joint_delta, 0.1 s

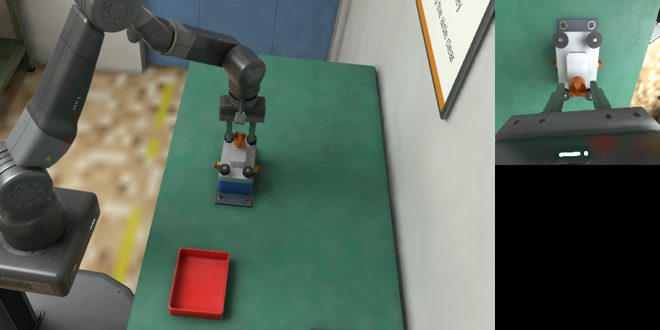R joints -42 42 80 0 58 124, 497 312 139, 0 0 -100, -99 -14 0, 44. Torso joints 513. Base. Camera 591 -696 1175, -4 66 -75, 99 14 6

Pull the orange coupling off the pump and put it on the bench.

R500509507500482500500
